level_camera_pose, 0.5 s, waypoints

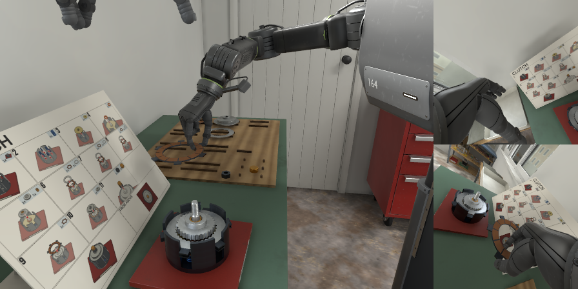R -52 262 641, 0 100 1, -75 1 -66, 12, tips 14 21 104, 13 55 105, 6 37 53, -8 36 47, -18 35 43. L -77 -10 300, 0 100 0, 100 0 5, 81, tips 13 10 103, 18 -89 104, 3 -90 105, -11 -90 102, -24 -88 86. Base. Camera 410, -1 38 92, 100 3 0
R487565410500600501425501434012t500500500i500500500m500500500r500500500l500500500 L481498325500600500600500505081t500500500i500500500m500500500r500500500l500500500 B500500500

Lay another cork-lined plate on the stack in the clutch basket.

R491565375499600500469500405000t501523492i504477491l501499501
